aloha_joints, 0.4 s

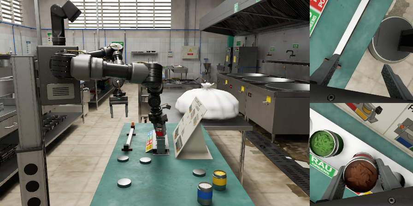R joints 84 8 -109 81 -59 -14 -44, 584 -48 80, 24 11 -97, 43 -90 0, 53. L joints 103 27 -125 131 -45 -11 -87, 377 134 152, -2 -26 -97, -100 6 0, 80. Torso joints 822. Base. Camera 57 -1423 543, 33 92 -19, 94 -34 0
[1.791, 0.464, -2.179, 2.293, -0.791, -0.188, -1.526, 0.73, 1.471, 0.148, -1.900, 1.419, -1.034, -0.241, -0.762, 0.48, 0.822, 0.000, 0.000, 0.000]

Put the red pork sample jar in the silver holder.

[1.791, 0.463, -2.179, 2.293, -0.791, -0.188, -1.525, 0.73, 1.432, 0.135, -1.917, 1.375, -0.998, -0.255, -0.794, 0.39, 0.822, 0.000, 0.000, 0.000]
